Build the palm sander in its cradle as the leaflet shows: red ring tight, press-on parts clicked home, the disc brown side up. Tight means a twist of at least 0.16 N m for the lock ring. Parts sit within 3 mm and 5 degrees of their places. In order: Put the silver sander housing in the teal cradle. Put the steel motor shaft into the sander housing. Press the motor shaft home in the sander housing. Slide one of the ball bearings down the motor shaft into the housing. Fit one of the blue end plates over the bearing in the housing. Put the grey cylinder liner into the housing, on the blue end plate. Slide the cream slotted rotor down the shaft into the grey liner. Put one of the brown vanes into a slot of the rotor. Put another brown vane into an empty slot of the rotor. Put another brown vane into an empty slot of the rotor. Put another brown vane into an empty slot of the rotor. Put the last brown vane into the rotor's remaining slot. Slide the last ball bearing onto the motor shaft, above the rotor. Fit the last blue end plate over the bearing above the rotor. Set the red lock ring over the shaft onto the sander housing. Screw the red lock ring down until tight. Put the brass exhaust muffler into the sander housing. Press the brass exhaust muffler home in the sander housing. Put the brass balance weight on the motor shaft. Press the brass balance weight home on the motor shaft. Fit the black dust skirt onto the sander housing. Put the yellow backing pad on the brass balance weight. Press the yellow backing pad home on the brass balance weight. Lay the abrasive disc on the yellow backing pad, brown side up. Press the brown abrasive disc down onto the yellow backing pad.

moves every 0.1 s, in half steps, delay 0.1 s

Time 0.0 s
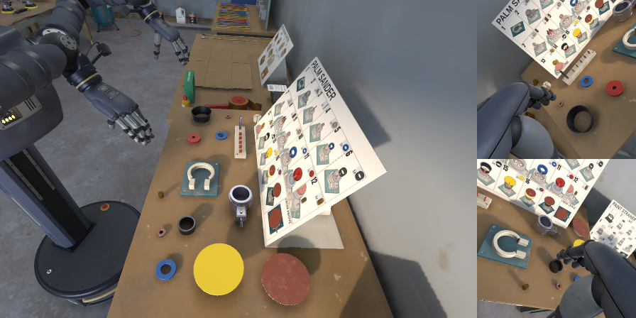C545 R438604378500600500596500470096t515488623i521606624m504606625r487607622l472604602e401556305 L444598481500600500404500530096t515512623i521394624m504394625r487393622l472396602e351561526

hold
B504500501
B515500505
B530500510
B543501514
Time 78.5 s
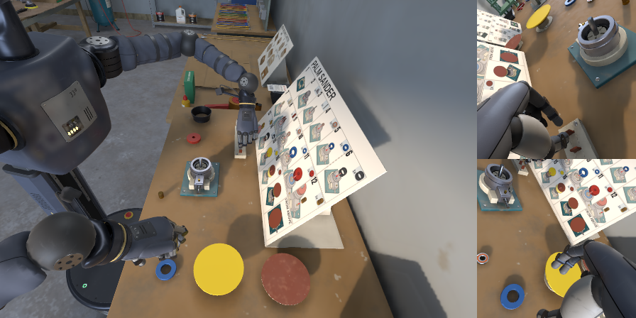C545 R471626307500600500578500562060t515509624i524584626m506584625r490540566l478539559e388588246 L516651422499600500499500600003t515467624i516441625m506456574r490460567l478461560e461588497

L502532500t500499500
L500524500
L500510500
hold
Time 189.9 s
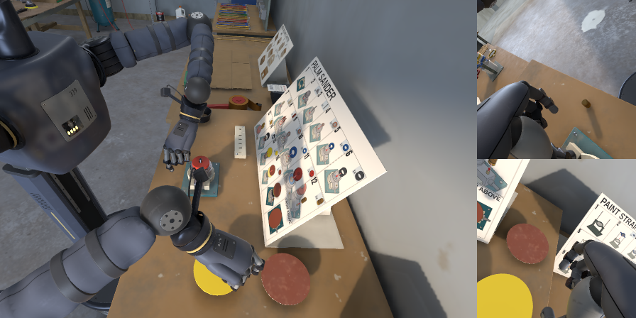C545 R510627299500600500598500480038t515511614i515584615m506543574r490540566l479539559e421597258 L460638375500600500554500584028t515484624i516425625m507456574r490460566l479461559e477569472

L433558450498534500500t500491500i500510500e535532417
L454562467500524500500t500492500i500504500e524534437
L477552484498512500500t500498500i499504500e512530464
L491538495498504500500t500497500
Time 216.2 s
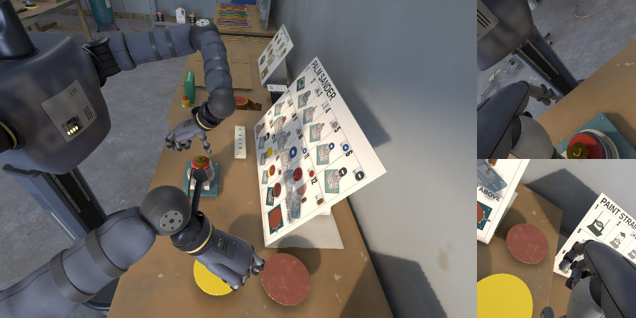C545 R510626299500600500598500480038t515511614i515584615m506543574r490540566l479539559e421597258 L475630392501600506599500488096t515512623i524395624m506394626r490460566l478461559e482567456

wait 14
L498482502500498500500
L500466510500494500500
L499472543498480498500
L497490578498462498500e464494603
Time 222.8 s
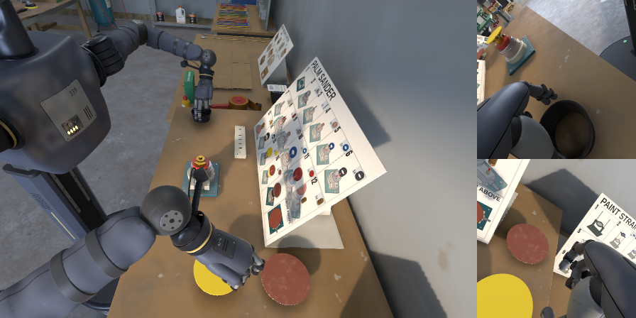C545 R510626299500600500598500480038t515511614i515584615m506543574r490540566l479539559e421597258 L471655482500600500511500599096t515512623i524395624m506394626r490460566l478461559e404589521

L498510500
hold
hold
hold
hold
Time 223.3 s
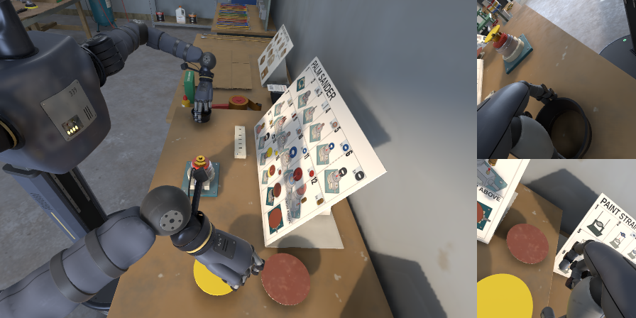C545 R510626299500600500598500480038t515511614i515584615m506543574r490540566l479539559e421597258 L471657482500600500511500599096t515512623i524395624m506394626r490460566l478461559e404588521

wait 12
Lt500492502i500507502m500504500
Lt500491502i500510502m500505500
Lt500492501
Lt499500500i499500500m500505500
Lt500501500i500499500m500505500
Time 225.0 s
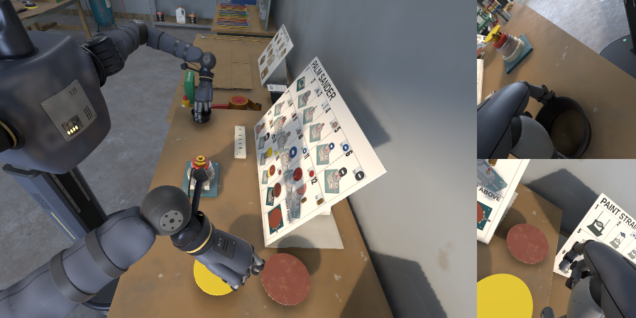C545 R510626299500600500598500480038t515511614i515584615m506543574r490540566l479539559e421597258 L471657482500600500511500599091t515506624i524401625m506399625r490460566l478461559e404588521

Li500499500
Lm500505500
Lm500505500
hold
Lt500492502i500503501m500501500
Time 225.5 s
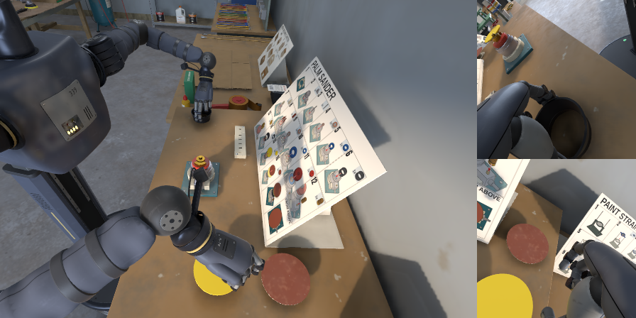C545 R510626299500600500598500480038t515511614i515584615m506543574r490540566l479539559e421597258 L471657482500600500511500599091t515508624i524400625m506405625r490460566l478461559e404588521

Lt500485503i500507502m500504500r500500497l501500498
Lt500479503i499509502m500507500
L500498500t500482502i499509501m500509499r500500497l501499497
L500484500m500509500r500500497
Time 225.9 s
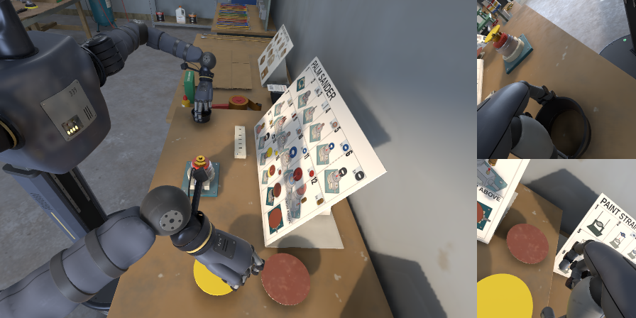C545 R510626299500600500598500480038t515511614i515584615m506543574r490540566l479539559e421597258 L471656482500600500511500599086t515504625i524401626m506404625r490460563l479460557e404588521

L501468496i499509501m500510500r500500497l500500498
L502452477500504502500r500500497l500500498
L505444455500508500500
L509448421500516500500r500499497l500499498
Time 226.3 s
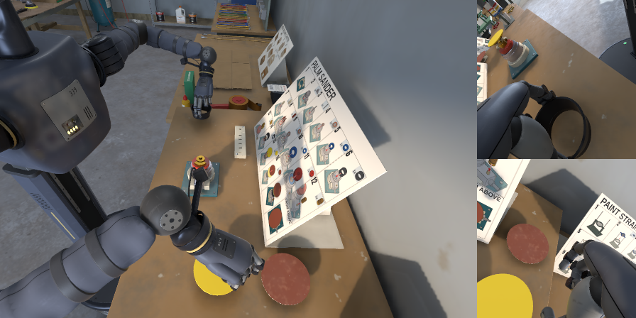C545 R510626299500600500598500480038t515511614i515584615m506543574r490540566l479539559e421597258 L472647477500600500514500599086t515504625i524402626m506404625r490460560l479460554e405588521

L513458394500520500500
L515464382500522500500
L513466382500522500500r500499498l500499498
L513466382498524500500
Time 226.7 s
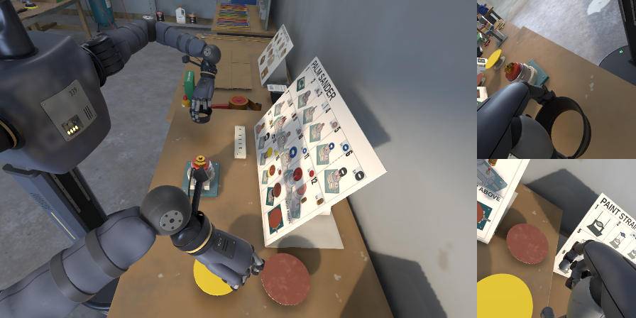C545 R510626299500600500598500480038t515511614i515584615m506543574r490540566l479539559e421597258 L475639453500600501530499595086t515504625i524402626m506404625r490459558l478459553e421583519

L513464382498524500500
L513464382500522500500r499499499l500500499e609454451
L514464380498522500500
L515462382498522500500
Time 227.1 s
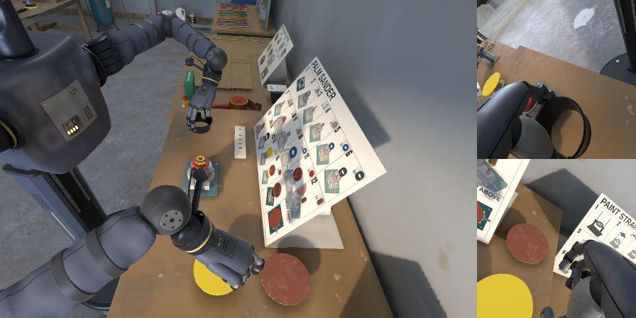C545 R510626299500600500598500480038t515511614i515584615m506543574r490540566l479539559e421597258 L478631427500600501546499589086t515504625i524402626m506404625r490458556l478458551e445573509

L513464382498522500500e598456419
L513464382500522498500
L513468386500522498500
L510488403498520500500
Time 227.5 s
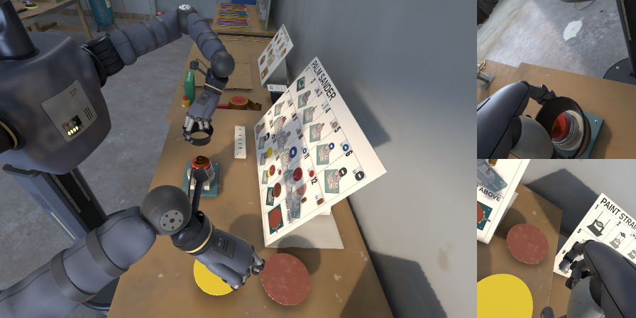C545 R510626299500600500598500480038t515511614i515584615m506543574r490540566l479539559e421597258 L481623399500600501562499578086t515504625i524402626m506404625r490458556l478458551e466565489

L508510426498514500500e549496429
L505526459498508500500e528502459
L502530486
L500520500
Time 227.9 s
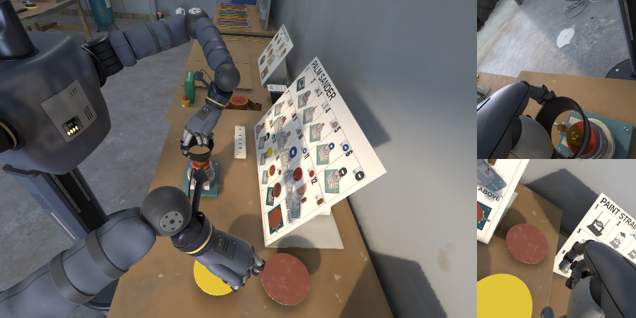C545 R510627299500600500598500480038t515511614i515584615m506543574r490540566l479539559e421597258 L482628391499600500566500575086t515504625i524402626m506404625r490458556l478458551e473566479

hold
hold
hold
L500506502497500496500
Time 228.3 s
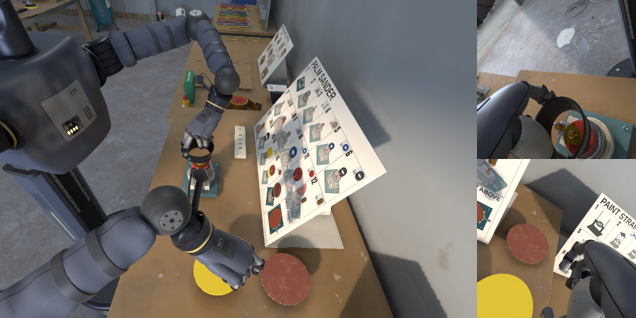C545 R510626299500600500598500480038t515511614i515584615m506543574r490540566l479539559e421597258 L482629391500600500566500575086t515504625i524402626m506404625r490458556l478458551e473566479

L503516504497500494500
L501528504497500496500
L500536502
L500540502
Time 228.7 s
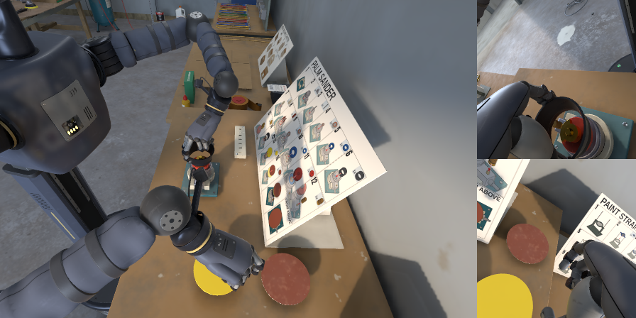C545 R510626299500600500598500480038t515511614i515584615m506543574r490540566l479539559e421597258 L482635392502600498566500575086t515504625i524402626m506404625r490458556l478458551e473569480

L500536500
L500528500
L500518500e502502498
L500514500
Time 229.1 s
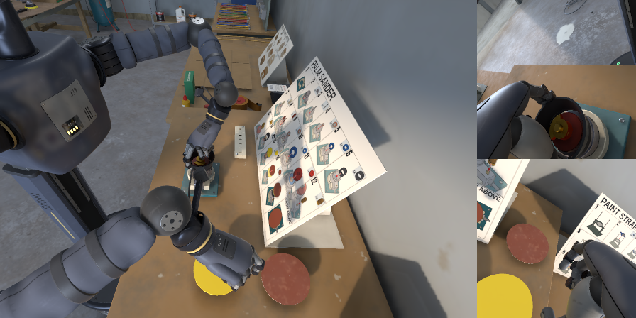C545 R510627299500600500598500480038t515511614i515584615m506543574r490540566l479539559e421597258 L482641392502600498566500575086t515504625i524402626m506404625r490458556l478458551e474572480

L500510500
L498508500
hold
hold
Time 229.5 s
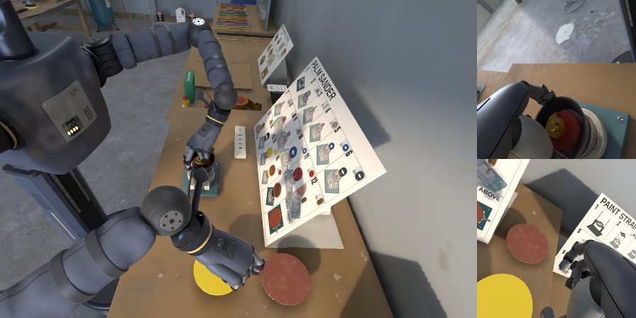C545 R510626299500600500598500480038t515511614i515584615m506543574r490540566l479539559e421597258 L482642392502600498566500575086t515504625i524402626m506404625r490458556l478458551e474572479

hold
Lt500473502i500514502m500515499
L500500500t501460500i499520502m500521498
L500504500t501459499i499520502r500499500
L500510500t501458498i498521501m500522497
L500514500
